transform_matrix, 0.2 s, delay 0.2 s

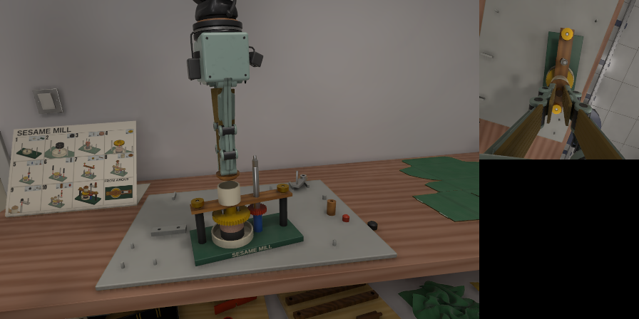R 393 -561 205, 1 1 -100, -98 -17 -1, 15. Base. Camera -128 -547 372, 95 -7 -30, -10 -99 -6
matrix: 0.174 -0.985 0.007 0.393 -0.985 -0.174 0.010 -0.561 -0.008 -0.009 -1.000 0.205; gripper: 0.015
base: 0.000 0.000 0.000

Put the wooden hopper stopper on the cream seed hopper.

matrix: 0.175 -0.984 0.001 0.393 -0.984 -0.175 0.002 -0.561 -0.002 -0.001 -1.000 0.203; gripper: 0.011
